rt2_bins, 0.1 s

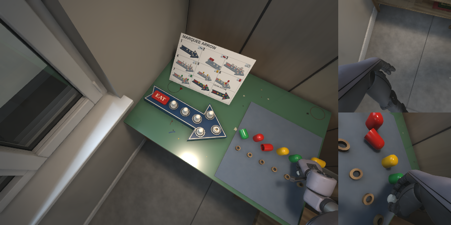R 45 -660 861, -40 -25 -88, 81 -54 -22, 17, tips 15 31 124, 22 64 125, 5 62 125, -11 40 59, -27 38 54. L -168 256 660, -79 -9 -61, -61 -3 79, 96, tips 15 12 123, 26 -105 124, 5 -106 125, -16 -106 122, -40 -102 103. Base. Camera 214 -15 1733, 35 -10 -93, -27 -96 0

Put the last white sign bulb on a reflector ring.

0 140 139 130 141 124 134 248 128 130 128 128 127 128 128 127 128 128 128 127 128 128 128 128 128 128 128 128 128 0 128 128 128 128 128 128 128 128 128 128 128 128 128 128 128 128 128 128
